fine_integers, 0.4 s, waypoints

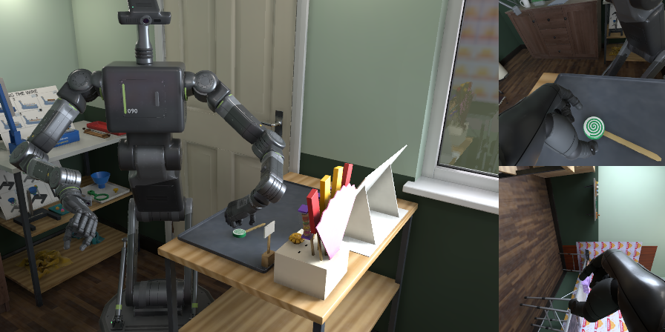R 602 -119 133, 72 -19 -67, 38 91 15, 22, tips 15 21 125, 15 73 126, 6 43 74, -10 40 66, -21 39 60. L 341 344 64, -44 7 -89, 11 99 2, 39, tips 15 -9 125, 15 -84 125, 6 -44 74, -9 -40 66, -22 -39 59. Base. Camera 1742 286 789, -94 6 -35, 6 100 2
60165,-11914,13281,5277,22460,-265,2206,1518,2097,12451,1507,7263,12571,638,4343,7382,-974,4046,6621,-2107,3934,5980,34113,34445,6367,-1390,-26767,-649,3910,1499,-946,12467,1463,-8360,12545,610,-4351,7390,-947,-4030,6589,-2163,-3931,5908,0,0,0

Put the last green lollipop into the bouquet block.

60149,-11911,13293,5278,22453,-254,2159,1543,2041,12450,1501,7241,12567,635,4359,7396,-975,4046,6619,-2085,3935,5996,32447,34195,1771,-1580,-26500,-444,3912,1451,-947,12463,1464,-8378,12546,611,-4352,7401,-949,-4031,6601,-2133,-3919,5852,0,1,-1
